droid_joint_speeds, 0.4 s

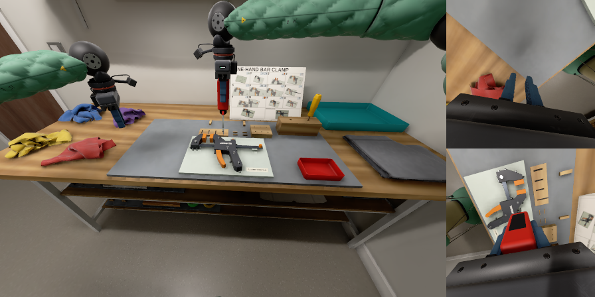R joints 120 25 -101 102 -63 87 -17, 697 38 239, 0 -1 -100, 100 1 0, 42. L joints 114 73 -99 119 -78 98 -13, 624 421 155, 0 0 -100, -87 -50 0, 21. Torso joints 485. Base. Head 3 39. Camera 147 9 435, 78 4 -63, 5 -100 0

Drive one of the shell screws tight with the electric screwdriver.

[-0.02, -0.05, -0.01, 0.02, -0.01, -0.05, 0.05, 0.71, 0.00, 0.00, 0.00, 0.00, 0.00, 0.00, 0.00, 0.81, -0.002, 0.000, 0.000, 0.000, 0.00, 0.00]
